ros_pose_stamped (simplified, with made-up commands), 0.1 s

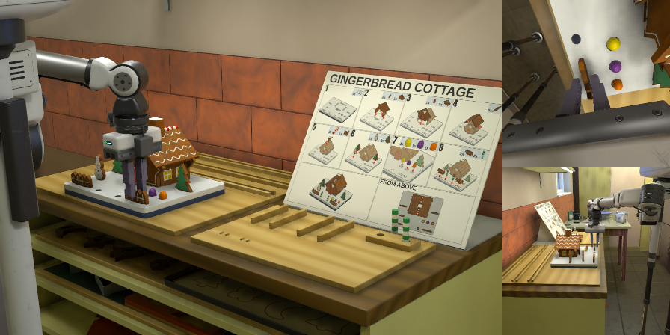R 551 1 909, 0 0 -100, 98 -18 0, 17. Base. Camera -602 -1051 1360, 80 54 -26, 55 -83 -2
pose: {position: {x: 0.5506, y: 0.0010, z: 0.9090}, orientation: {x: 0.767, y: 0.642, z: 0.000, w: 0.002}}
gripper: {position: 0.0175}
base: {forward: 0.0000, left: 0.0000, turn_left: 0.000}

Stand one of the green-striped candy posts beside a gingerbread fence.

pose: {position: {x: 0.5517, y: -0.0058, z: 0.9360}, orientation: {x: 0.778, y: 0.628, z: -0.002, w: 0.005}}
